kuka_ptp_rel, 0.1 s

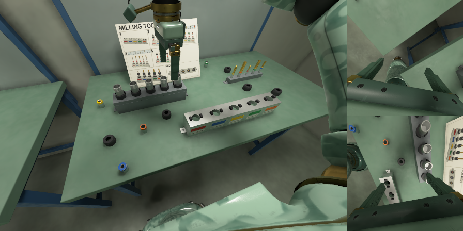R joints 132 26 -101 85 154 -115 6, 541 -124 229, -1 0 -100, 100 0 -1, 110. L joints 144 77 -113 114 -120 126 -146, 431 392 180, 0 0 -100, 66 -75 0, 110. Torso joints 215. Base. Camera 194 -24 422, 59 -20 -78, -32 -95 0

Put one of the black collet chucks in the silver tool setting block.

SET_base({forward 6.9, left -2.0, turn_left -0.40})
